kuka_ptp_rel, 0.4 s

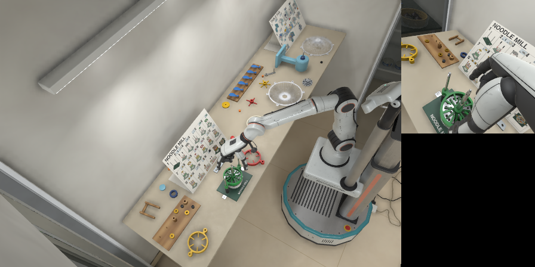R joints -39 6 97 -4 43 4, 518 451 184, -12 25 -96, 90 43 0, 86, tips 21 -7 176, 21 139 178, 9 62 105, -14 57 94, -30 56 85. Torso joints 408. Base. Camera 104 1074 1527, 41 -44 -80, -85 -50 -16

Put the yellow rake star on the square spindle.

PTP_REL {A1 5.11, A2 -4.35, A3 -0.48, A4 1.58, A5 6.27, A6 -7.33}
GRIP(67.9)
SET_thumb({thumb_x 0.0, thumb_y 13.9, thumb_z 0.0})
SET_index({index_x 0.0, index_y -14.1, index_z 0.1})
